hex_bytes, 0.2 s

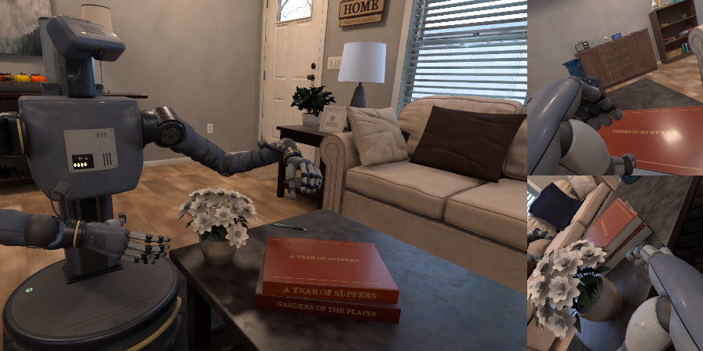R -270 355 740, 53 17 83, 82 13 -55, 96, tips 15 -36 106, 21 129 108, 4 130 108, -13 131 104, -31 124 84. L 113 295 884, -4 75 -66, -46 57 68, 43, tips 15 -17 124, 21 -74 125, 4 -74 125, -12 -76 122, -28 -78 109. Camera 484, 1 27 96, 100 -4 0

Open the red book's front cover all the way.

8008008008008008000008008008008008008008008008008008008008008008007447CA8E07F36F09609148008098077FF7E7800800800800800800800800800800
